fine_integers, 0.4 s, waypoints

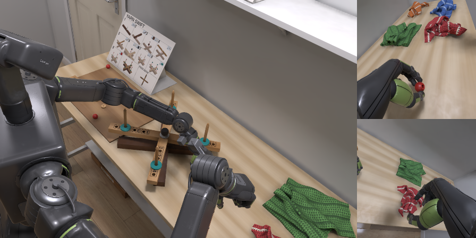R 460 -343 319, -1 0 -100, 100 -4 -1, 22, tips 15 21 124, 15 73 125, 7 44 74, -9 40 66, -21 39 59. L 554 -88 65, -24 -28 -93, -76 65 0, 18, tips 15 -30 124, 24 -63 126, 6 -63 125, -10 -41 59, -21 -40 53. Base. Camera 74 -659 1023, 39 63 -67, 89 -45 9
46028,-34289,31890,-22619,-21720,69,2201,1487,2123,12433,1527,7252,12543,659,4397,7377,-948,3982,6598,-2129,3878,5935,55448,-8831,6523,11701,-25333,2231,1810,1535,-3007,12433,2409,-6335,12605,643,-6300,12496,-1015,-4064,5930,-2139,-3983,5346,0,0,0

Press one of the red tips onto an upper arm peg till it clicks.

46025,-34260,31910,-22619,-21723,71,2165,1552,2158,12436,1516,7270,12540,655,4405,7366,-949,3984,6612,-2151,3887,5877,54360,-1376,11942,14447,-25232,728,272,1530,-4008,12232,2309,-5735,12405,643,-5897,12396,-1013,-4180,5715,-2149,-4105,5230,3,-10,-2
